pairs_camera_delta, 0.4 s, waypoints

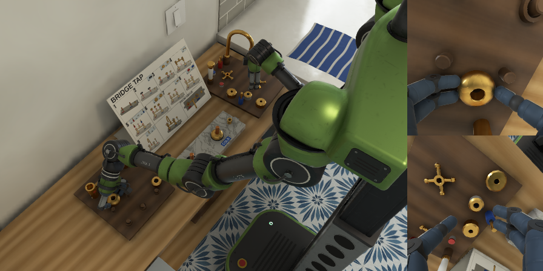R 202 -232 1543, 0 56 83, 9 82 -56, 52, tips 0 -35 145, 12 34 147, -12 34 147. L -331 238 1349, -5 63 78, -44 68 -58, 44, tips 0 33 130, 12 -27 130, -12 -28 130. Base. Camera 1262, 0 -56 -83

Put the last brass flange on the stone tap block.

R: position x=-1 y=+0 z=+0 thumb thumb_x=+0 thumb_y=+0 thumb_z=+0 index index_x=+0 index_y=+0 index_z=+0 middle middle_x=+0 middle_y=+0 middle_z=+0 | L: position x=+1 y=+1 z=-2 rotation rx=-0.5 ry=+0.0 rz=-0.1 grip=-18 thumb thumb_x=+0 thumb_y=-16 thumb_z=-7 index index_x=+0 index_y=+6 index_z=-3 middle middle_x=+0 middle_y=+8 middle_z=-2 | base forward=+0 left=+0 turn_left=+0.0
